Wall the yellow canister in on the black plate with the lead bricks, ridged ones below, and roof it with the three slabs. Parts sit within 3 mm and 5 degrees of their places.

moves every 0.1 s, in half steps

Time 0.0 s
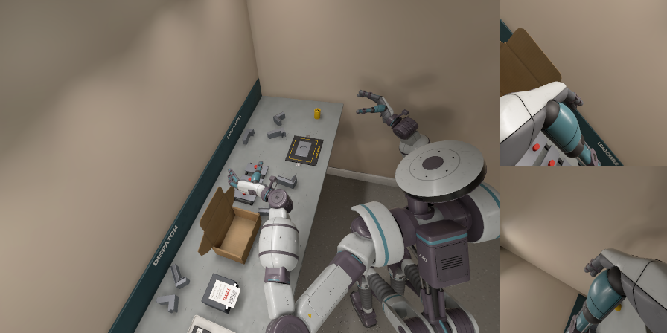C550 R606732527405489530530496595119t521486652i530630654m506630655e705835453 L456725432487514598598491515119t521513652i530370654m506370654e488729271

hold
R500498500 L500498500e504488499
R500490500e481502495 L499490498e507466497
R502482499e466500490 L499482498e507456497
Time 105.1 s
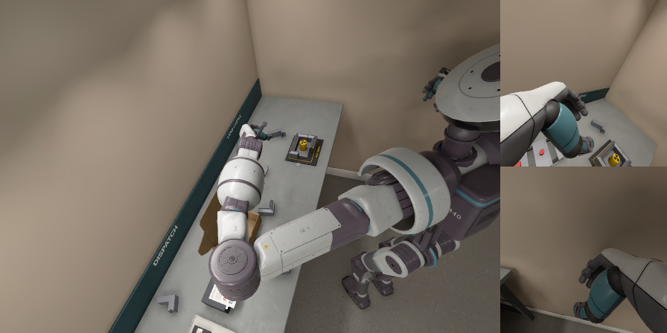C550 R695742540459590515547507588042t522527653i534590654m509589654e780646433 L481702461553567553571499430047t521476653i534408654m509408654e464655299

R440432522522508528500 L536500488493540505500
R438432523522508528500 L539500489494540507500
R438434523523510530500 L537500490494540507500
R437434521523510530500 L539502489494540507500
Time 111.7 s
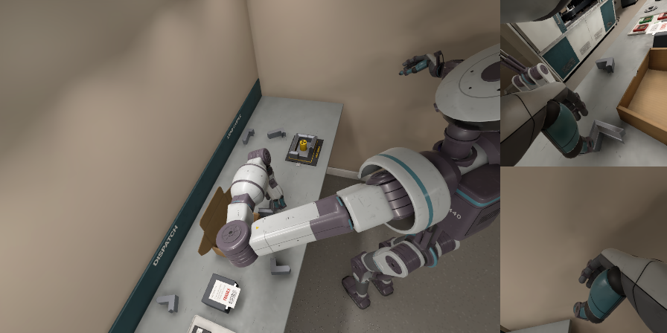C550 R664709552432554549558500581042t522527653i534590654m509589654e779664441 L480776415490599505439490578047t521476653i533408654m509408654e457696332

L468540478
L480550487
L494552496
L503546501
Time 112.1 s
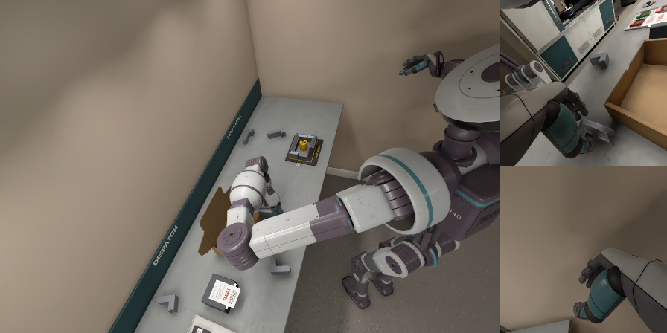C550 R664709551432555549558500581042t522527653i534590654m509589654e779664440 L476787413490599505439490578047t521476653i533408654m509408654e457697331

L500534500
L500518500
hold
hold
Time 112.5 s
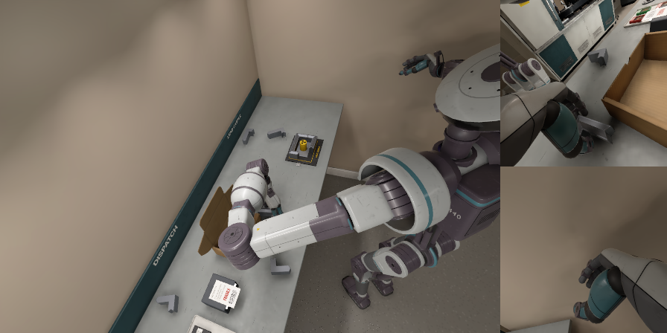C550 R664709551432554549558500581042t522527653i534590654m509589654e779664441 L476790413490599505438490578047t521476653i533408654m509408654e458699331

Lt500498500i500501500m500502500
Lt500495500i500504500m500505500
hold
Li500504500m500505500
Lt500497500i500504500m500505500
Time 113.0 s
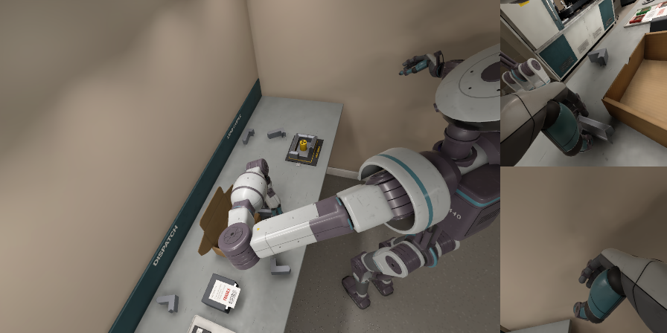C550 R664709551432554549558500581042t522527653i534590654m509589654e779664441 L476790413490599505439490578038t521471653i533412654m509413654e458699331

Lm500505500
Lt500497500i500504500m500505500
Lt500497500i500504500m500505500
Lt500497500m499500500
